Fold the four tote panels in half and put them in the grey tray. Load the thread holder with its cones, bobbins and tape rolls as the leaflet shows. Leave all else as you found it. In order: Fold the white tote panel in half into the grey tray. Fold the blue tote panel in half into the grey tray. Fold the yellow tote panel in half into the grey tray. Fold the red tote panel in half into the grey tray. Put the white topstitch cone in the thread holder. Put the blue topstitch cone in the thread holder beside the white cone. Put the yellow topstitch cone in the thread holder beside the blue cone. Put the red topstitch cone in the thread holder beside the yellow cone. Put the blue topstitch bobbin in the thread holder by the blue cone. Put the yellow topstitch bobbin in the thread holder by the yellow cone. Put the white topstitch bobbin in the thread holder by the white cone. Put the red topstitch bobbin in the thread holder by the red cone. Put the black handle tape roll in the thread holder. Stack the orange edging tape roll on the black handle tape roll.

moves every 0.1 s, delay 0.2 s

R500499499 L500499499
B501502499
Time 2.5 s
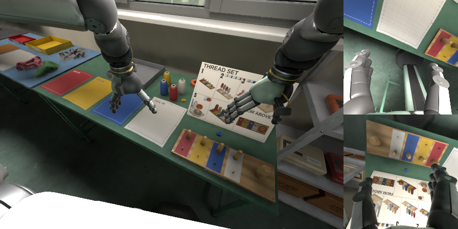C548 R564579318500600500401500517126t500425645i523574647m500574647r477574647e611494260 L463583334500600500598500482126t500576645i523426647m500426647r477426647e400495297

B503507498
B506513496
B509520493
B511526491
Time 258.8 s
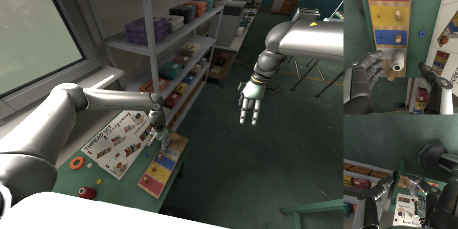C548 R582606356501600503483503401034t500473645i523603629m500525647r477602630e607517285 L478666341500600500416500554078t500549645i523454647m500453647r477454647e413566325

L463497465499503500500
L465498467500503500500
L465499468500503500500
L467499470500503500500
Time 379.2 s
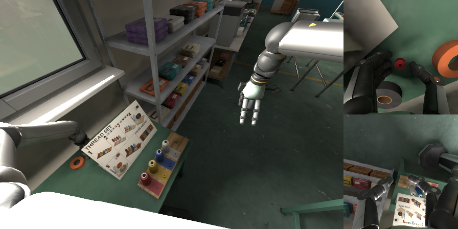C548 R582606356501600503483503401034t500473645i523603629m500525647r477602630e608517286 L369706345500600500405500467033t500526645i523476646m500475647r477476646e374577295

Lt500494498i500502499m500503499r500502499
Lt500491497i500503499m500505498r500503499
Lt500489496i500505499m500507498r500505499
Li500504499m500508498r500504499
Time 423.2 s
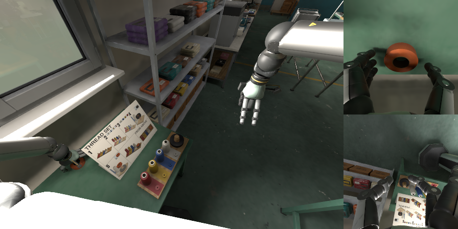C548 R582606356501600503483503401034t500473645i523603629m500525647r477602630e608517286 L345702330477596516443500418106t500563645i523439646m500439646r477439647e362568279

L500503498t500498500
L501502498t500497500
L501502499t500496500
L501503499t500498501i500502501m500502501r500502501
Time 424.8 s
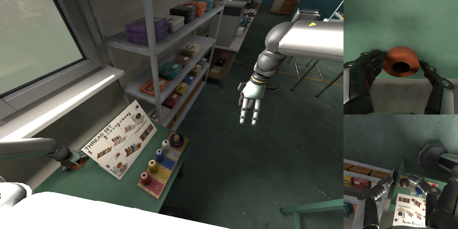C548 R582606356501600503483503401034t500473645i523603629m500525647r477602630e608517286 L345705330479597515443500418092t500555645i523446646m500446647r477447647e363570280

Li500506500m500504500r500505500
Lt500498500i500506500m500504500r500505500
Lt500498500m500504500r500505500
Lt500497500i500506500m500504500r500505500
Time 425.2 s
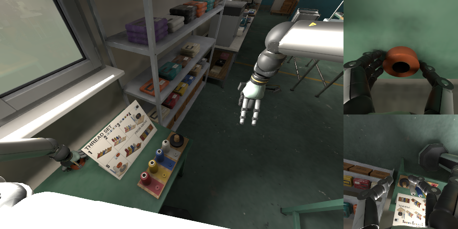C548 R582606356501600503483503401034t500473645i523603629m500525647r477602630e608517286 L345705330479597515443500418084t500552645i523452646m500450647r477453646e363570280

Lt500496500i500506500m500504500r500505500
Lt500496500m500504500r500505500
Lt500496500i500505501m500504500r500505500
Lt500496500i500505501m500505500r500505500
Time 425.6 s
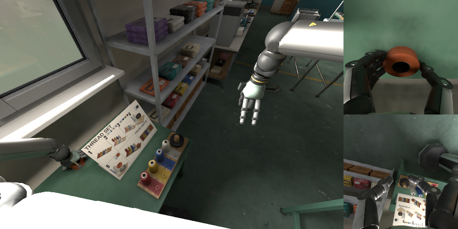C548 R582606356501600503483503401034t500473645i523603629m500525647r477602630e608517286 L345705330479597515443500418077t500549645i523457646m500455647r477459646e363570280

Lt500501500i500505500m500500499r500505500
Lm500499500r500499500
Li500505500r500499500
Li500505500
hold
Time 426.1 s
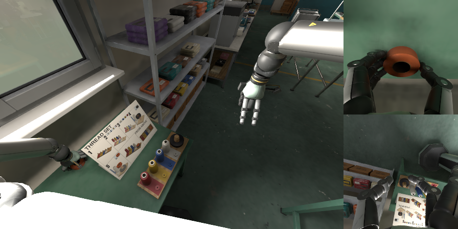C548 R582606356501600503483503401034t500473645i523603629m500525647r477602630e608517286 L345705330479597515443501418077t500550645i523460646m500455647r477461647e363570280

Li500505500
Li500505500
hold
Li500505500
hold
Lt500498500i500501500
Lt500492500i500503500m500503500r500503500
Lt500486499i500506499m500506499r500506499
Lt500482499i500509499m500508500r500509499
Li500510499
Lt500483499i500512499m500509500r500510499
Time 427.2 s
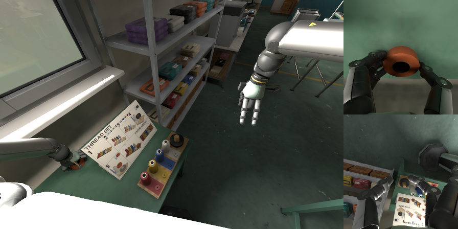C548 R582606356501600503483503401034t500473645i523603629m500525647r477602630e608517286 L345705330479597515443501418073t500547645i523462647m500456647r477461646e363570280

Lm500510499
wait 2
L502493496
L504487492499500501500
L508483485499501500500
L511482477499503500500
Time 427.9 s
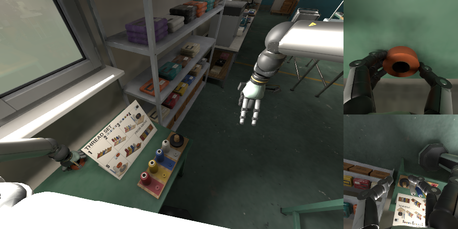C548 R582606356501600503483503401034t500473645i523603629m500525647r477602630e608517286 L345703329479597515443500418072t500546645i523463647m500456647r477462646e362568278

L514482470500505500500
L517484467500506499500
L518486464499507499500
L519488464498508498500
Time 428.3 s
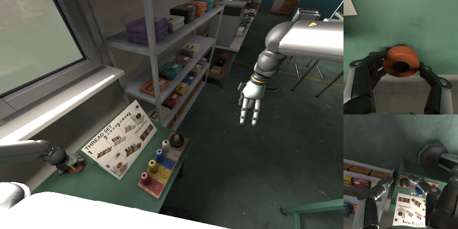C548 R582606356501600503483503401034t500473645i523603629m500525647r477602630e608517286 L350696319479597515438499421072t500546645i523463647m500456647r477462646e357560266

L520489463498509498500
L521490465498509498500
L524490468498508498500
L527489472498508498500
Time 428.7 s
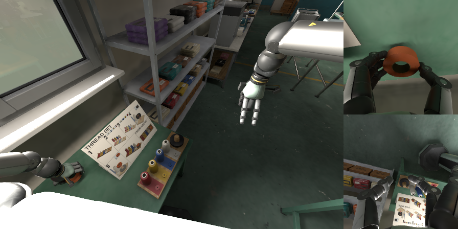C548 R582606357501600503483503401034t500473645i523603629m500525647r477602630e608517286 L358691303483597515429499430072t500546645i523463647m500456647r477462646e354554256

L530488476498509498500
L533487481498510498500e499494487
L536486483498510498500
L538485485498510498500
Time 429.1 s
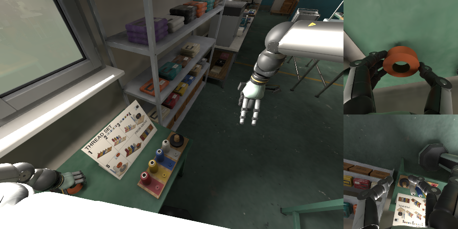C548 R582606357501600503483503401034t500473645i523603629m500525647r477602630e608517286 L370687292488598514420499440072t500546645i523463647m500456647r477462646e354550249

L539485485498510499500
L539485487498510499500
L538485489498510498500
L536486493498510498500
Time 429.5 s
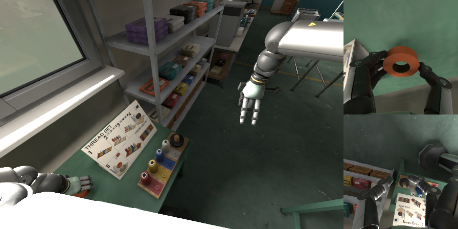C548 R582606357501600503483503401034t500473645i523603629m500525647r477602630e608517286 L387681286492599513412499453072t500546645i523463647m500456647r477462646e354549248

L533488496498509499500
L531489499499508500500
L532489504500507500500
L533489510501506500500
